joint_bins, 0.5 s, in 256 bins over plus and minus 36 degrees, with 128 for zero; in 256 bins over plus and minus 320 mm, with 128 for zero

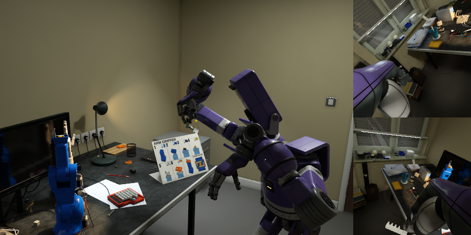R joints 150 58 -65 115 99 -104 82, 393 -181 590, 9 33 -94, 97 -26 0, 1, tips 16 35 125, 16 58 126, 7 44 68, -10 41 60. L joints 105 49 -42 130 72 -114 65, 430 173 422, 0 0 -100, -100 0 0, 96, tips 15 12 123, 21 -106 124, 4 -106 125, -13 -107 122. Torso joints 440. Base. Camera 1006 928 908, -44 -87 -23, -89 45 1

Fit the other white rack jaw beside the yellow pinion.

128 128 128 128 128 128 128 0 128 128 128 128 128 128 128 128 128 128 128 128 128 128 128 128 128 128 128 255 128 128 128 128 128 128 128 128 128 128 128 128 128 190 138 87
